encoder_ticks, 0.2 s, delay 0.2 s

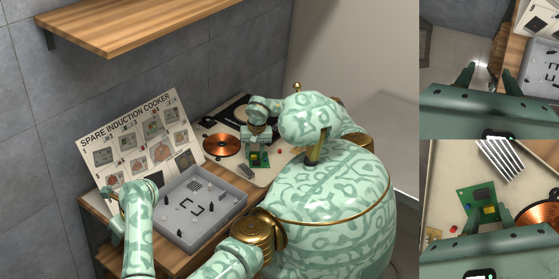R joints 87 51 -70 117 -140 125 -115, 466 -222 24, -1 1 -100, 70 71 0, 40. L joints 95 96 -57 134 -122 110 6, 401 403 153, 37 2 -93, 6 -100 0, 59. Torso joints 220. Base. Camera -297 812 1079, 55 -57 -61, -71 -70 1
3034,2624,1248,3377,458,3471,736,40,3124,3142,1403,3567,657,3300,2113,59,220,0,0,2048

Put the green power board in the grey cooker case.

3027,2624,1246,3376,455,3464,738,40,3124,3142,1403,3567,657,3300,2113,59,220,0,0,2048
